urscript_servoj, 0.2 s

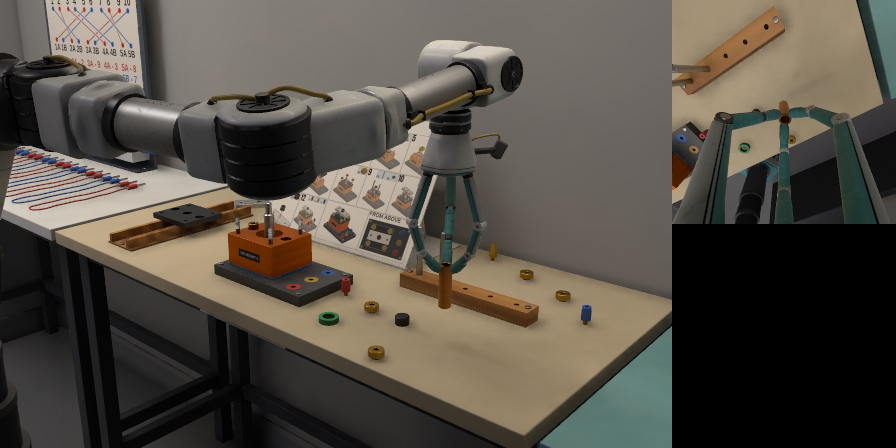R joints 99 115 -85 84 -94 99 -34, 226 -727 128, 0 -1 -100, -100 -6 0, 14, tips 0 -12 198, 13 7 199, -12 8 199. Torso joints 312. Base. Camera -829 -868 532, 91 27 -31, 28 -96 -1
servoj([1.7313, 2.0034, -1.4905, 1.4718, -1.6454, 1.7253, -0.6000])
rq_move(234)
set_thumb([0.000, -0.012, 0.198])
set_index([0.013, 0.007, 0.199])
set_middle([-0.012, 0.008, 0.199])
set_torso([0.312])
set_base([0.000, 0.000, 0.0000])

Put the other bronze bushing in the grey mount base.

servoj([1.7498, 1.9684, -1.4844, 1.6412, -1.6117, 1.7658, -0.3940])
rq_move(255)
set_thumb([0.000, 0.000, 0.194])
set_index([-0.004, -0.002, 0.192])
set_middle([0.004, -0.002, 0.192])
set_torso([0.314])
